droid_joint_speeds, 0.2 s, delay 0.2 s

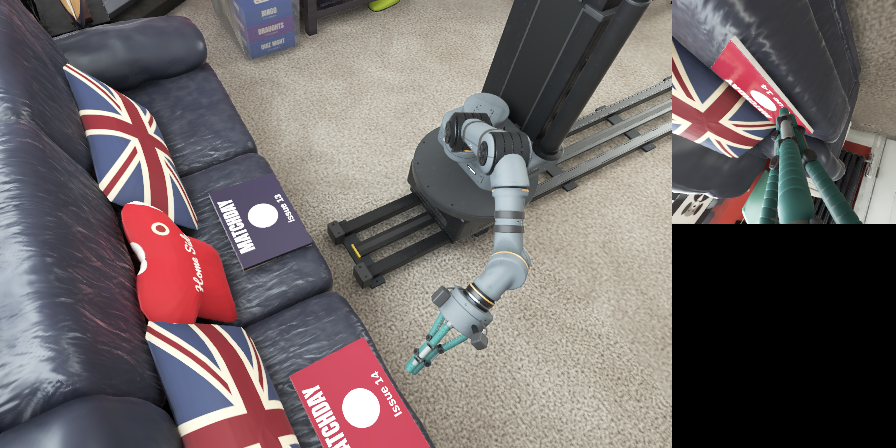R joints -30 -31 46 77 123 -46 23, 645 516 466, 77 17 -61, -61 -8 -79, 2. Torso joints 194. Base. Camera 924 666 1443, -26 -48 -84, -88 47 1

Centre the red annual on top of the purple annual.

[-0.02, 0.02, 0.02, -0.04, 0.03, -0.01, -0.03, 1.00, 0.000, 0.000, 0.000, 0.00]
